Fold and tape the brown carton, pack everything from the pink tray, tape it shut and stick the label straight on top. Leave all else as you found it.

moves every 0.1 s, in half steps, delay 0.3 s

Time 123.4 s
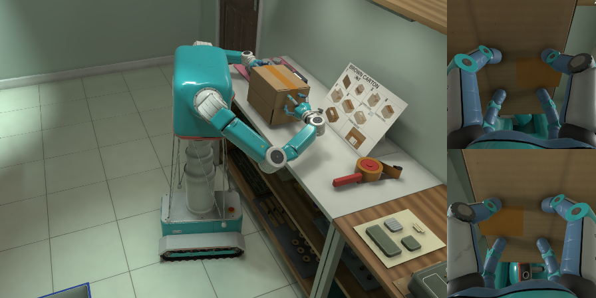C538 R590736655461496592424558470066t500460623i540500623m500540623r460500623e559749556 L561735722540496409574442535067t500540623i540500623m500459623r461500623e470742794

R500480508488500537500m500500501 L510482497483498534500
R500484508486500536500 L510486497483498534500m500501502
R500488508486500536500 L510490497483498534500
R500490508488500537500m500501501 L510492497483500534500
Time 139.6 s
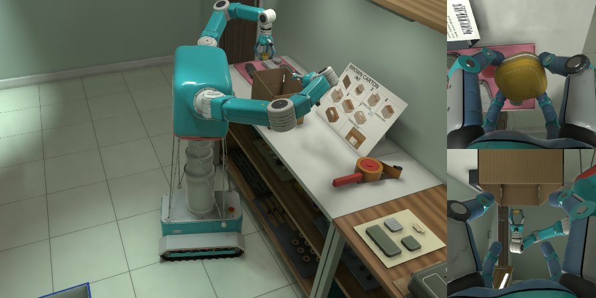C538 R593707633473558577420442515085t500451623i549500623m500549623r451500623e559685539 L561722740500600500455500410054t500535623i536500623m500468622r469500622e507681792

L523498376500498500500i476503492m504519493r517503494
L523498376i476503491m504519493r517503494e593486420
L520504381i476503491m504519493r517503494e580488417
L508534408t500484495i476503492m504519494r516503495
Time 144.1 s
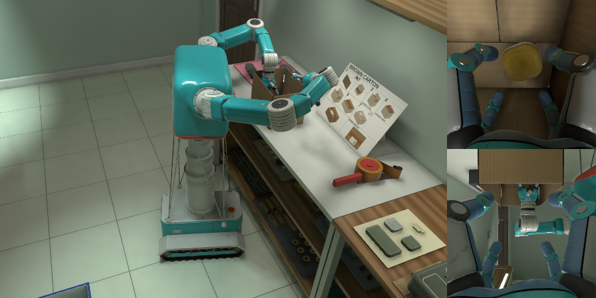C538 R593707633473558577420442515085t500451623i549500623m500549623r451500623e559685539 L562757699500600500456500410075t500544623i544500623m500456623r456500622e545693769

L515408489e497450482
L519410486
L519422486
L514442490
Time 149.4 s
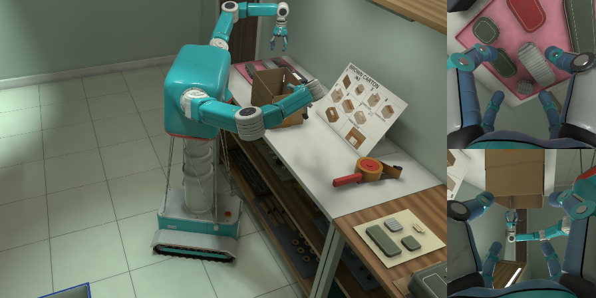C538 R584707610490558581425442532085t500451623i549500623m500549623r451500623e531685524 L585735800500600499415500448075t500544623i544500623m500456623r456500622e514685793

L509552606502508499500
L505544584502506499500
L503530558502506499500
L502512529
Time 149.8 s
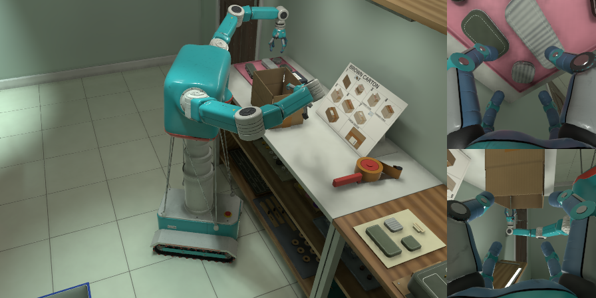C538 R584707610490558581425442532085t500451623i549500623m500549623r451500623e531685524 L588749826500600500411499454075t500544623i544500623m500456623r456500622e524692791

hold
hold
hold
L502510499500502500500t500499500i499500500m500501500r501500500
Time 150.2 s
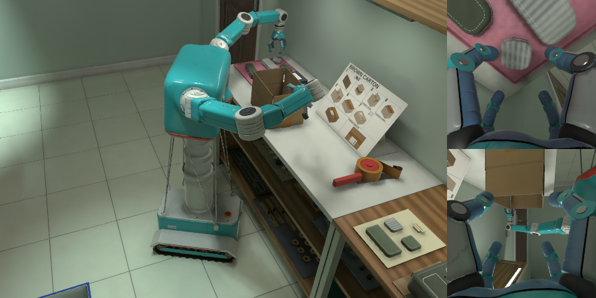C538 R584707610490558581425442532085t500451623i549500623m500549623r451500623e531685525 L588754834500600500410500457075t500544623i544500623m500456623r456500622e531697789

L504526501500506500500t500495500i493500500m500507500r507500500
L507538502500508500500t500499500i499500500m500501500r501500500
L507544502500508500500t500499500
L502546501t500501500i502500500
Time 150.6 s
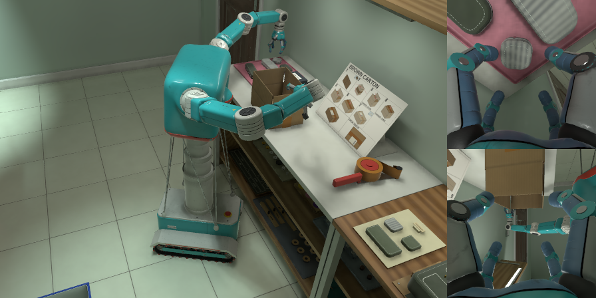C538 R584707610490558581425442532085t500451623i549500623m500549623r451500623e531685525 L589756834500600500409500458074t500544623i544500623m500457623r457500622e532699789

L500544500500502500500
L500534500
L500522500
L499510496
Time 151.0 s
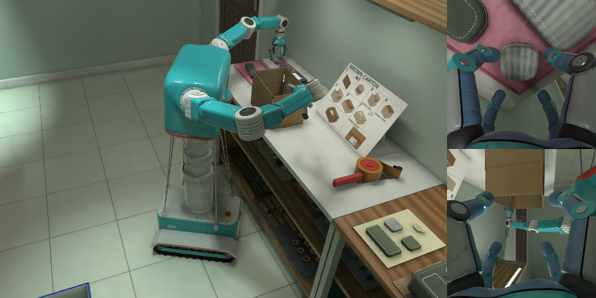C538 R584707610490558581425442532085t500451623i549500623m500549623r451500623e531685525 L590767835500600500408500462071t500542623i542500623m500458623r458500622e535704788

L500502492
L499504496
L498510501
L498508501
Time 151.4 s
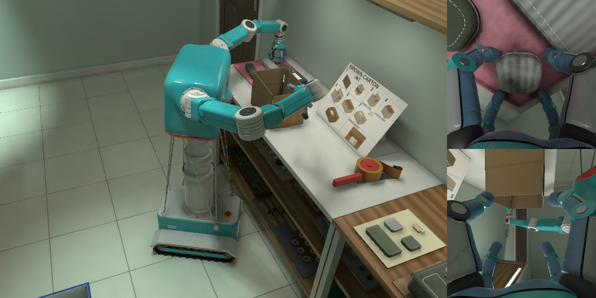C538 R584707610490558581425442532085t500451623i549500623m500549623r451500623e531685525 L590771834500600500407500462071t500542623i542500623m500458623r458500622e535706788

hold
hold
hold
Lt500496500i496500500m500504500r504500500
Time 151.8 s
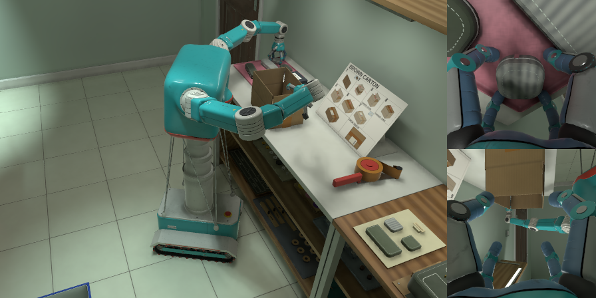C538 R584707610490558581425442532085t500451623i549500623m500549623r451500623e531685525 L590773834500600500407500462071t500542623i542500623m500458623r458500622e535707788

Lt500488500i488500500m500512500r512500500
Lt500488500
Lt500489500i488500500m500512500r511500500
Lt500496498i494500498m500507498r506500498
Lt500490496i485500495m500516495r515500495
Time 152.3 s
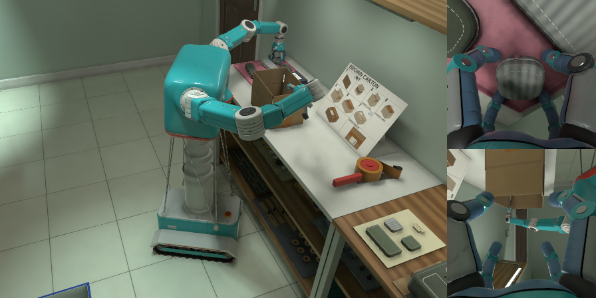C538 R584707610490558581425442532085t500451623i549500623m500549623r451500623e531685525 L590773834500600500407500462059t500535623i536500623m500463623r464500623e535707788

Lt500484493i477500491m500524491r523500491
L498486501m500523492r522500492
L498468501t500485495r522500493
L498448501
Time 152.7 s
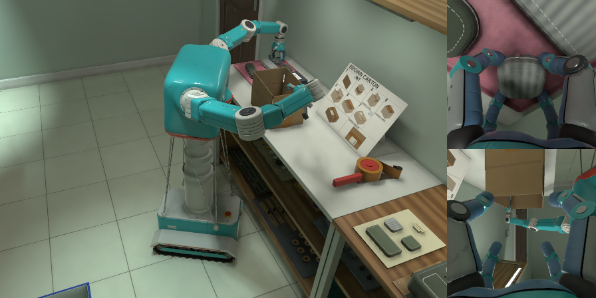C538 R584707610490558581425442532085t500451623i549500623m500549623r451500623e531685525 L590773834500600500407500462056t500534623i535500623m500465623r465500622e535707788

L498438501
L499458498
L499484498
hold
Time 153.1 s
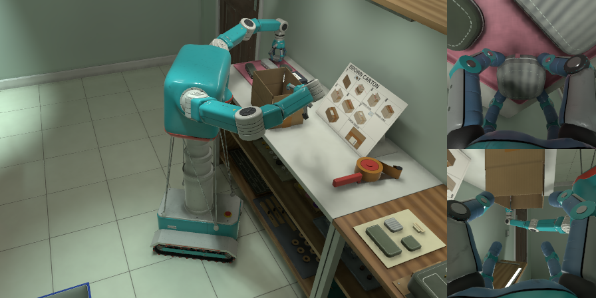C538 R584707610490558581425442532085t500451623i549500623m500549623r451500623e531685525 L590763834500600500407500462056t500534623i534500623m500465623r465500622e534702789

hold
L496466480
L494434458
L488406441499500498500
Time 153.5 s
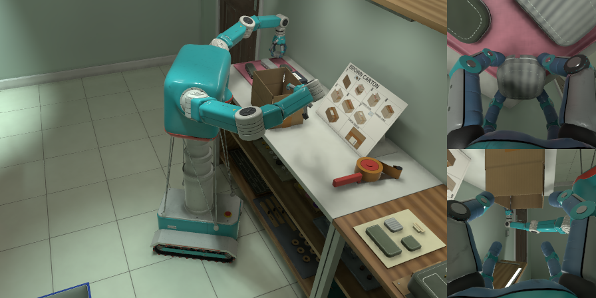C538 R584707610490558581425442532085t500451623i549500623m500549623r451500623e531685525 L590762834500600500407500462056t500534623i534500623m500465623r465500622e534701789

L486394427
L487398416498494501500
L486408406498486501500
L485422394498478501500
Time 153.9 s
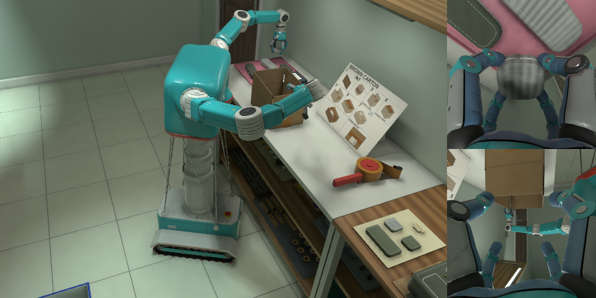C538 R584707610490558581425442532085t500451623i549500623m500549623r451500623e531685525 L588743821500600500407501462056t500534623i534500623m500465623r465500622e522690792

L481436382498470501500
L483452374498470501500
L484464371498472501500
L487480368498476501500
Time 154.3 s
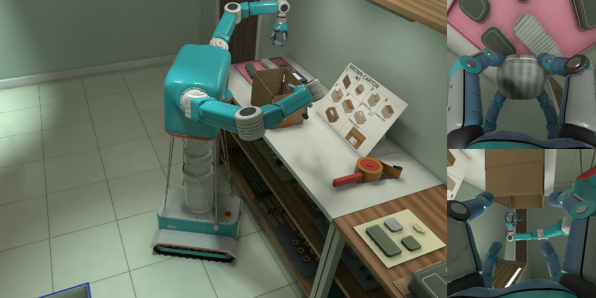C538 R584707610490558581425442532085t500451623i549500623m500549623r451500623e531685525 L585726799500600500415500448056t500534623i534500623m500465623r465500622e513683793

L487492366498480501500
L488498364498482501500e529496491
L488498364498482501500
L488496364498482499500
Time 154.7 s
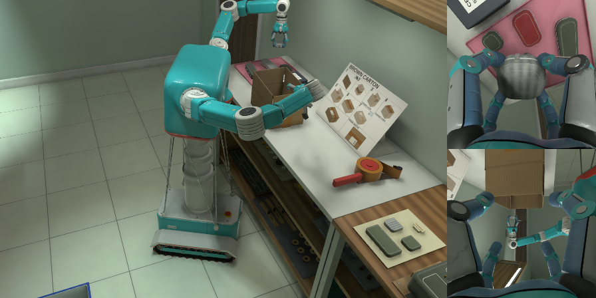C538 R584707610490558581425442532085t500451623i549500623m500549623r451500623e531685525 L582722774500600501424501435056t500534623i534500623m500465623r465500622e514682792

L487498366498482501500
L487498366498482501500
L487498366498482501500
L485498367498482501500
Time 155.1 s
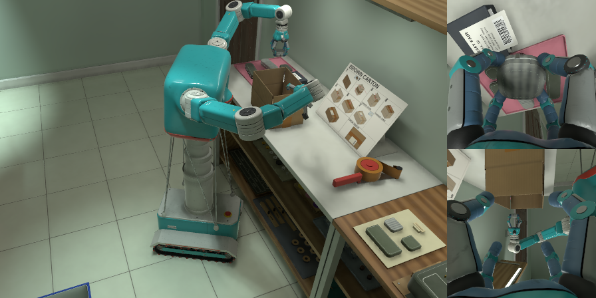C538 R584707610490558581425442532085t500451623i549500623m500549623r451500623e531685525 L579722744501600501434501425056t500534623i534500623m500465623r465500622e526681788

L484496365498482501500
L486496364498482501500e586482418
L486502371498482501500
L484524384498484499500
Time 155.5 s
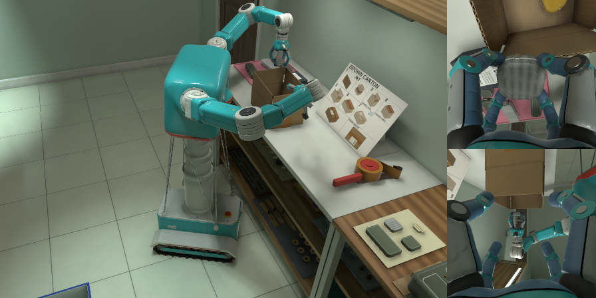C538 R584707610490558581425442532085t500451623i549500623m500549623r451500623e531685525 L576722715500600501444501417056t500534623i534500623m500465623r465500622e545681776

L484552405499488498500
L483588443500492500500
L483616478
L484630494
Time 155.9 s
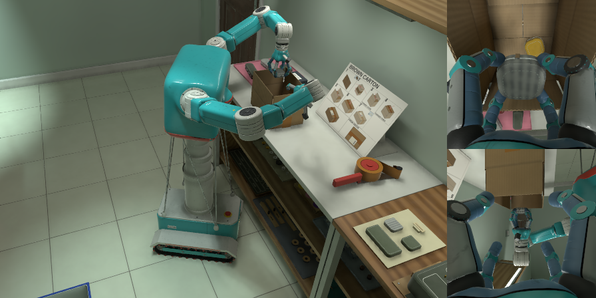C538 R584707610490558581425442532085t500451623i549500623m500549623r451500623e531685525 L573728686500600501455501411056t500534623i534500623m500465623r465500622e561679757

L484626494
L486600494
L489570497
L494550502
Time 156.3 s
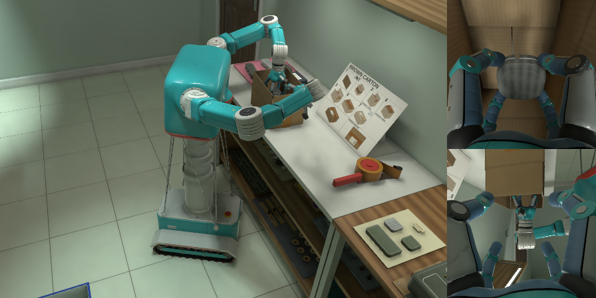C538 R584707610490558581425442532085t500451623i549500623m500549623r451500623e531685525 L569755682500600500457500410056t500534623i534500623m500465623r465500622e566693754

L496540501
L498532501e503514495
L498526501
L500512500
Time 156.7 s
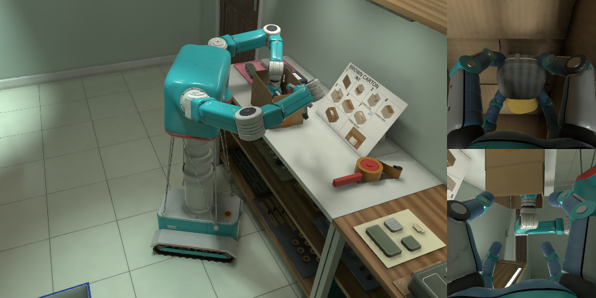C538 R584707610490558581425442532085t500451623i549500623m500549623r451500623e531685525 L568768682500600500456500410056t500534623i534500623m500465623r465500622e567701753

hold
hold
hold
Lt500493498i489500497m500512497r511500497
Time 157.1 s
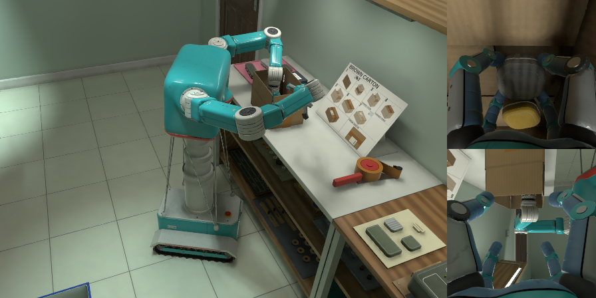C538 R584707610490558581425442532085t500451623i549500623m500549623r451500623e531685524 L568772682500600500457500410056t500534623i534500623m500465623r465500622e568702753

Lt500499500i499500500m500501500r501500500
Lt500501500i501500500m500499500r499500500
Lt500502500i502500500m500497500r498500500
Lt500503500i503500500m500497500r497500500
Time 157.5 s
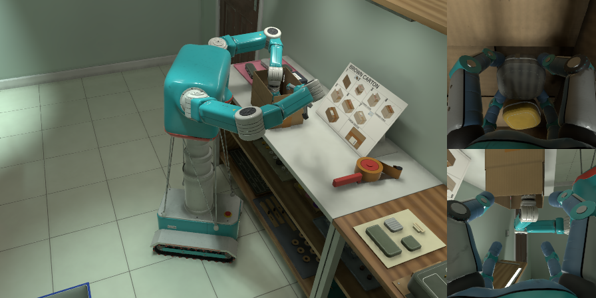C538 R584707610490558581425442532085t500451623i549500623m500549623r451500623e531685525 L568772682500600500457500410056t500534623i535500623m500465623r465500622e568702753

Lt500508500i508500500m500492500r492500500
Lt500508500m500494500
hold
L498498501m500498500
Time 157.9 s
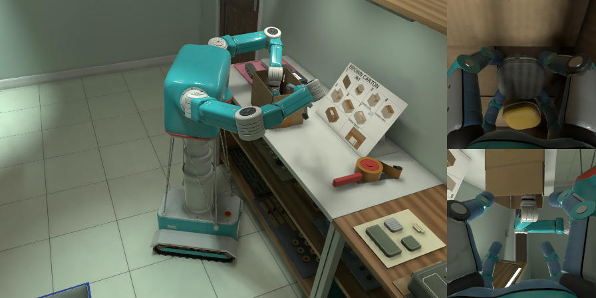C538 R584707610490558581425442532085t500451623i549500623m500549623r451500623e531685525 L568772682500600500457500410065t500539623i539500623m500460623r461500623e568702753

hold
L498478501
L500442500
L502406501
